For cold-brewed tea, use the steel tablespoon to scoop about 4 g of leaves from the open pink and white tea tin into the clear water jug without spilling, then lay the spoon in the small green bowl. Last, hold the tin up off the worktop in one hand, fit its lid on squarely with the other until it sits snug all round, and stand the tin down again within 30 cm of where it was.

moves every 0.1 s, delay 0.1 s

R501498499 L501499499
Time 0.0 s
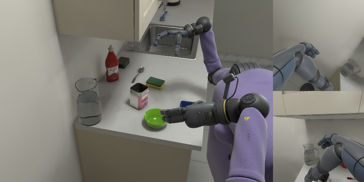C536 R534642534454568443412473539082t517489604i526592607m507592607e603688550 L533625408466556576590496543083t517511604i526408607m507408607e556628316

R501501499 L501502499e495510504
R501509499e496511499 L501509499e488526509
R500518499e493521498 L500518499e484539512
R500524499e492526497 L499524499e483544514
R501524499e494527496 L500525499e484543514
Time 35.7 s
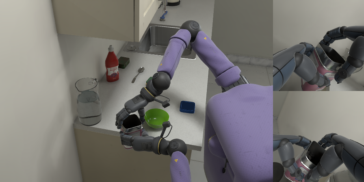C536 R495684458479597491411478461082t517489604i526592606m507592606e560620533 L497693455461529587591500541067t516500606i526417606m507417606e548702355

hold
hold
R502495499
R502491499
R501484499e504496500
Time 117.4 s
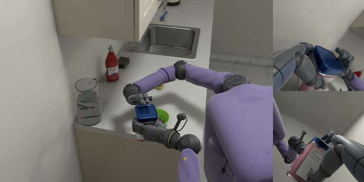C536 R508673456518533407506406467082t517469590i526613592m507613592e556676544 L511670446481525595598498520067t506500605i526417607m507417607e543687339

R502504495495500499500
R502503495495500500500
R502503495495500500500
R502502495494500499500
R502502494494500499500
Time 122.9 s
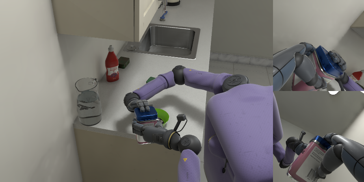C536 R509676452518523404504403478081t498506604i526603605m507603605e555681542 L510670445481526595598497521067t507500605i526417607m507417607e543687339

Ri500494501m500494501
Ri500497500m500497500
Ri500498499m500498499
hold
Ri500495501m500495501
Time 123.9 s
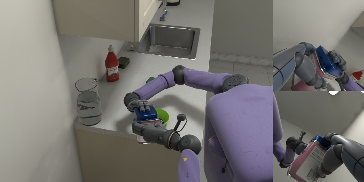C536 R509676452518523404504403477081t498507604i526604604m507604604e555681542 L510670445481526595598497521067t507500605i526417607m507417607e543687339

Ri500491504m500491504
Ri500491503m500491503
Ri500495501m500495501
Ri500499499m500499499
Ri500501498m500500498
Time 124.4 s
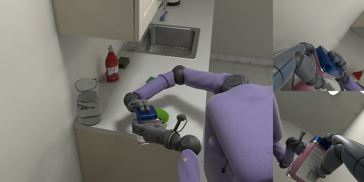C536 R509676452518523404504403478080t498507604i526603604m507603604e555681542 L510670445481526595598497521067t507500605i526417607m507417607e543687339

Ri500500498m500500498
Ri500497500m500497500 Lt506466498
Ri500493503m500493503
Ri500490505m500490505
Ri500492506m500492506
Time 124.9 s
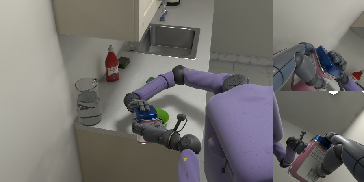C536 R509676452518523404504403477081t498508604i526605601m507605601e555681542 L510670445481526595598497521067t507500605i526417607m507417607e543687339

hold
Ri500492505m500492505
hold
Ri500491503m500491503
Ri500496501m500496501
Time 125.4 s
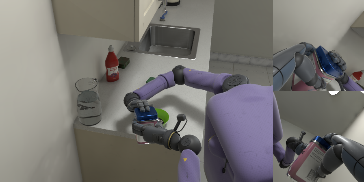C536 R509676452518523404504403478080t498507604i526603605m507603605e555681542 L510670445481526595598497521067t506500604i526417607m507417607e543687339

Ri500500498m500500498
Ri500502497m500502497
Ri500502497m500502497
Ri500498500m500498500
R503500496i500493503m500493503
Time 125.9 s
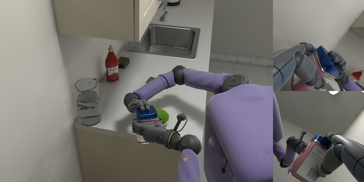C536 R509677452517523404504403477082t498509604i526607600m507607600e555682542 L510670445481526595598497520067t507500605i526417607m507417607e543687339

Ri500489506m500489506
Ri500490506m500490506
hold
Ri500490505m500490505
hold
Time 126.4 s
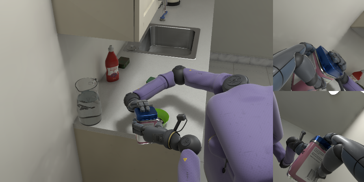C536 R509676452518523404504403477081t497507604i526604604m507604604e555681542 L510670445481526595598497521067t506500605i526417607m507417607e543687339

Ri500490504m500490504 Lt509466498i500526497
Ri500491503m500491503
Ri500494501m500494501
Ri500497500m500497500
Ri500498499m500498499
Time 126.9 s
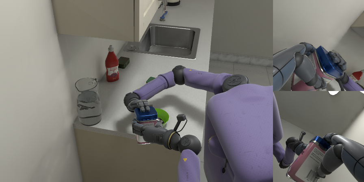C536 R509676452518523404504403478080t498507604i526603604m507603604e555681542 L510670445481526595598497521067t506500605i526417607m507417607e543687339

hold
hold
Ri500494503m500494503
Ri500493504m500493504
Ri500492505m500492505
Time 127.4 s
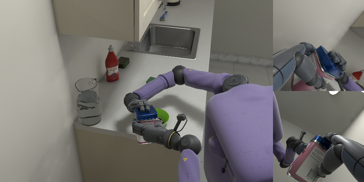C536 R509676452518523404504403477081t498508604i526605602m507605602e555681542 L510670445481526595598497521067t507500605i526417607m507417607e543687339

Ri500492505m500492505
Ri500491505m500491505
Rm500491504
Ri500491503m500491503
Ri500493502m500493502
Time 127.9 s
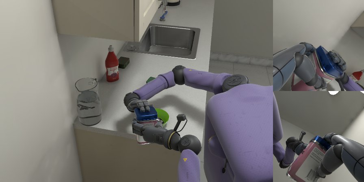C536 R509676452518523404504403478080t498507604i526603605m507603605e555681542 L510670445481526595598497521067t506500605i526417607m507417607e543687339

Ri500497500m500497500
Ri500499499m500499499
Ri500500498m500499498
Ri500497500
Ri500495502m500495502
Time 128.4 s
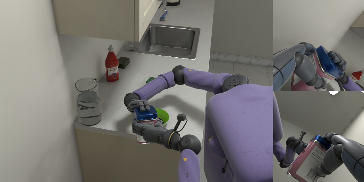C536 R509676452518523404504403477081t498509604i526606601m507606601e555682542 L511670445481526595598497520067t507500605i526417607m507417607e543687339

Ri500492504m500492504
Ri500491506m500491506
Ri500493505m500493505
Ri500492505m500492505
Ri500491505m500491505
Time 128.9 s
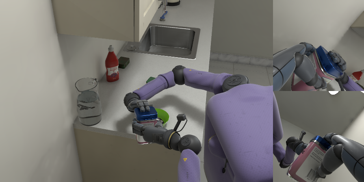C536 R509676452518523404504403477081t498508604i526604604m507604604e555681542 L510670445481526595598497521067t507500605i526417607m507417607e543687339

Ri500490504m500490504
Ri500493502m500493502
Ri500498499m500498499
Ri500502497m500502497
Ri500502497m500502497
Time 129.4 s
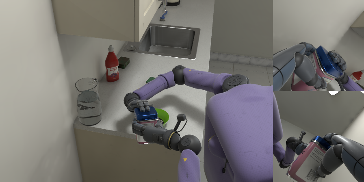C536 R509676452518523404504403477081t498508604i526605603m507605603e555681542 L510670445481526595598497521067t507500605i526417607m507417607e543687339

Ri500498499m500498499
Ri500494502m500494502
Ri500490505m500490505
Ri500492506m500492506
Ri500494505m500494505
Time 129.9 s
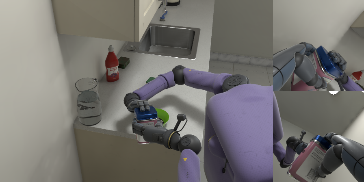C536 R509676452518523404504403477081t498508604i526605602m507605602e555681542 L510670445481526595598497521067t507500605i526417607m507417607e543687339

Ri500494505m500494505
Ri500491505m500491505
Ri500490504m500490504
Ri500493502m500493502
Ri500498499m500498499
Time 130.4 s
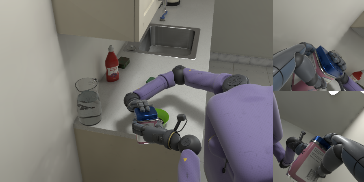C536 R509676452518523404504403478080t498507604i526603605m507603605e555681542 L510670445481526595598497521067t507500605i526417607m507417607e543687339

Ri500501498m500501498
Ri500501497m500501497
Ri500498499m500498499
Ri500494502m500494502
Ri500490505m500490505
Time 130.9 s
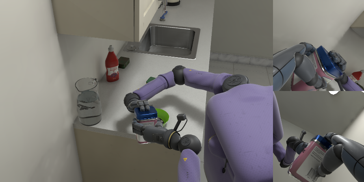C536 R509676452518523404504403477081t498509604i526606600m507606600e555682542 L511670445481526595598497520067t508500605i526417607m507417607e543687339

Ri500491506m500491506
Ri500493505m500493505
Ri500493505m500493505
Ri500491505m500491505
Ri500490504m500490504
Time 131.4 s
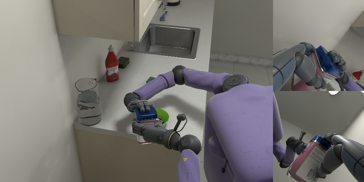C536 R509676452518523404504403477081t498508604i526604604m507604604e555681542 L510670445481526595598497521067t507500605i526417607m507417607e543687339

Ri500491503m500491503
Ri500496501m500496501
Ri500499499m500499499
Ri500502497m500502497
hold
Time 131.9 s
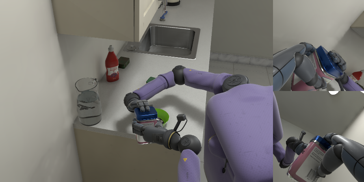C536 R509676452518523404504403477081t498508604i526605603m507605603e555681542 L510670445481526595598497521067t507500605i526417607m507417607e543687339

Ri500497500m500497500 Lt506466498
Ri500493503m500493503
Ri500490505m500490505
Ri500490506m500490506
hold
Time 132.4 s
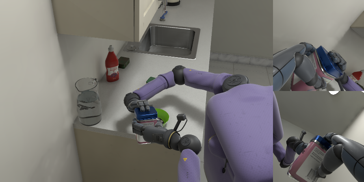C536 R509676452518523404504403477081t498508604i526604602m507604602e555681542 L510670445481526595598497521067t506500605i526417607m507417607e543687339

Ri500491505m500491505
Ri500490505m500490505
Ri500490504m500490504
Rt516487501i500490501m500493501
Rt523468492i500504492m500502492
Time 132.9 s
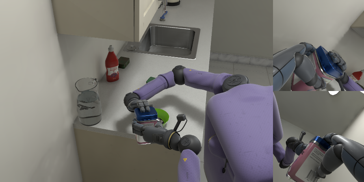C536 R509676452518523404504403478080t498506604i526602605m507602605e555681542 L510670445481526595598497521067t505500604i526417607m507417607e543687339

Rt524459480i500510486m500511485
Rt513468477i500510485m500510486
Rt503489490i500508487m500508488
R501498500t497499498i500503497m500503497
R501497502t495500500i500501503m500501503
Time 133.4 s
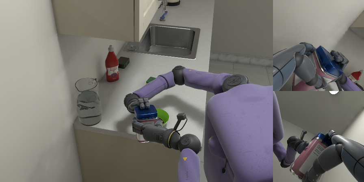C536 R509677451518524405504403477082t522468591i526614587m507614587e555682542 L511669446481525595598498520067t508500605i526417607m507417607e543687339

R500496506t495501500i500499505m500499505 L501499498502500500500
R500496508t497500500 L501499496503500500500
R499496511 L500498494506500501500
R499497514e501494503 L499498493508500501500
R498499516 L498498493509500501500
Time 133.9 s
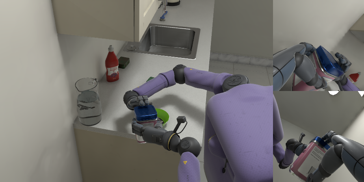C536 R508676456518524405504403477082t517469590i526613592m507613592e556681543 L510669444481519596598497520067t508500605i526417607m507417607e544689338

R499500516 L498498492510500502500
R499500512 L498498492510500502500
R500499507 L498498493509500501500e508513495
R501499503 L499498495507500501500e506508497
L500498496505500501500
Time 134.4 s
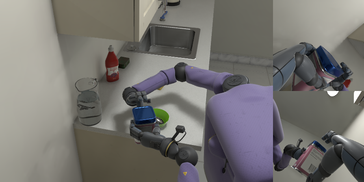C536 R507676463518524405504403477082t517469590i526613592m507613592e558679545 L508669441481502598598496519067t508500605i526417607m507417607e549698336

hold
Lt504466498m501514500
hold
hold
R501496499 L502497499e503506504
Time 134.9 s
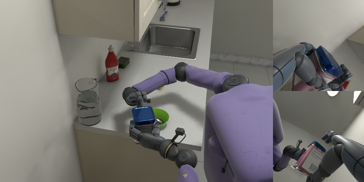C536 R507676463518524405504403477082t517469590i526613592m507613592e558679545 L508669441481499598598496519067t507500605i526417607m507417607e550700335

R502491499e500500497 L502491499e512517514
R503483499500500501500e501497495 L503483499e521521523
R503477499e502491494 L503476499e524514527
R502472499e501487494 L502472499e522505528
R501472499e500486494 L501473499e519498526
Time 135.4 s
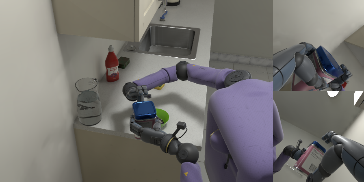C536 R507668463518524405505403477082t517469590i526613592m507613592e559677544 L509661441481499598598496519067t507500605i526418607m507417607e557706344

R501477499e500486494 L501477499e516493520
R501478499e500485494 L501477499e515490518
R501478498e500484494 L501477499e514489518
R501478499e500484494 L501478499e514488518
R502479499e500485494 L501479499e514488519
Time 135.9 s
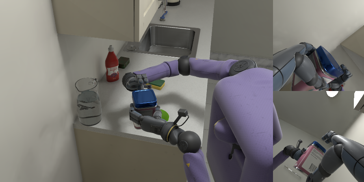C536 R507656463518524405505403477082t517469590i526613592m507613592e560668542 L508648440481499598598496519067t507500605i526418607m507417607e566703355

R501479499e500486494 L501479499e515488521
R501484499e500488493 L501484499e517489520
R501491499e500493493 L501491499e517494519
R501497498e499499495 Le511499515
Re498502497
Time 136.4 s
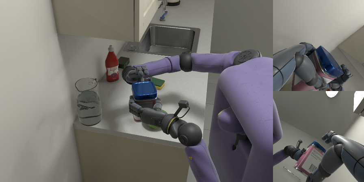C536 R507649463518524404505403477082t517469590i526613592m507613592e561661539 L508641441481499598598496519067t507500605i526418607m507417607e575698365

Lt504466498i501526497m501514500
R502497499501500500500
Rt500501500i500499501m500499501
R502498499499499499500t500507506i500488509m500488509 L502497498
R501499498498498498500t500511509i500488509m500488509 L500497497e494497494
